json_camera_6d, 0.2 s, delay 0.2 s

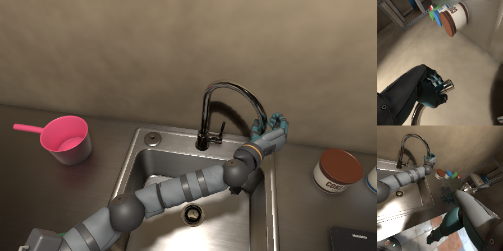R -18 233 362, -2 64 77, 81 -44 38, 96, tips 15 -12 123, 21 106 124, 4 106 125, -13 107 122, -28 104 102. L 219 -5 748, 5 -67 74, -100 -5 2, 26, tips 15 -25 125, 21 -66 125, 4 -66 125, -12 -67 122, -27 -69 109. Camera 1724, 2 -64 -77
{"right": {"position": [-0.018, 0.233, 0.362], "rotation": [-0.588, -0.630, 0.508, 0.809, -0.444, 0.385], "gripper": 0.096, "thumb": [0.015, -0.012, 0.123], "index": [0.021, 0.106, 0.124], "middle": [0.004, 0.106, 0.125], "ring": [-0.013, 0.107, 0.122], "little": [-0.028, 0.104, 0.102]}, "left": {"position": [0.219, -0.005, 0.748], "rotation": [-0.025, 0.742, 0.670, -0.998, -0.055, 0.024], "gripper": 0.026, "thumb": [0.015, -0.025, 0.125], "index": [0.021, -0.066, 0.125], "middle": [0.004, -0.066, 0.125], "ring": [-0.012, -0.067, 0.122], "little": [-0.027, -0.069, 0.109]}}

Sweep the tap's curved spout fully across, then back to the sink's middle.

{"right": {"position": [-0.017, 0.233, 0.362], "rotation": [-0.587, -0.631, 0.507, 0.809, -0.444, 0.385], "gripper": 0.096, "thumb": [0.015, -0.012, 0.123], "index": [0.021, 0.106, 0.124], "middle": [0.004, 0.106, 0.125], "ring": [-0.013, 0.107, 0.122], "little": [-0.028, 0.104, 0.102]}, "left": {"position": [0.221, -0.008, 0.751], "rotation": [-0.025, 0.742, 0.670, -0.998, -0.057, 0.026], "gripper": 0.011, "thumb": [0.015, -0.030, 0.124], "index": [0.021, -0.066, 0.125], "middle": [0.004, -0.066, 0.125], "ring": [-0.012, -0.067, 0.122], "little": [-0.027, -0.069, 0.109]}}
